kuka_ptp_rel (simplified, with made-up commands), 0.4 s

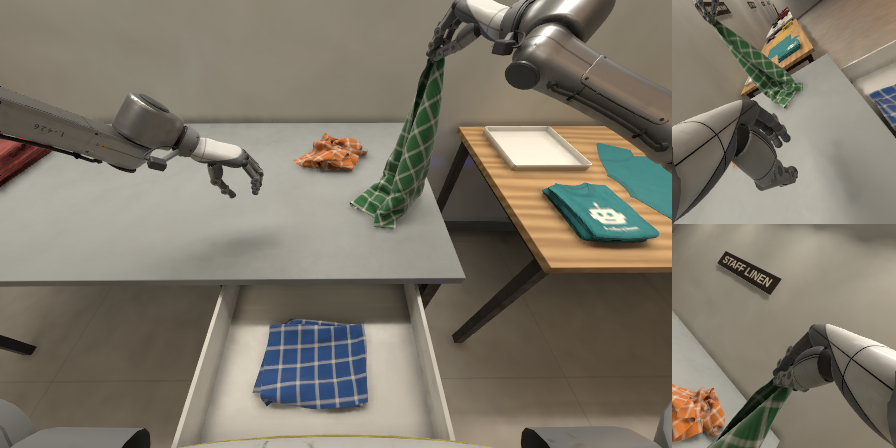R joints 64 67 -44 105 56 -35 35, 780 -221 1196, 55 33 -77, 66 39 64, 0, tips 18 46 136, 25 56 136, 6 55 136, -11 51 131. L joints 111 68 -144 102 11 29 73, 615 234 942, 2 -7 -100, -31 95 -8, 39, tips 14 -23 134, 25 -78 135, 6 -78 135, -11 -79 131. Torso joints 669. Base. Head 0 49. Camera 134 0 1365, 66 0 -75, 0 -100 0

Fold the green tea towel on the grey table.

L: GRIP(39.3)
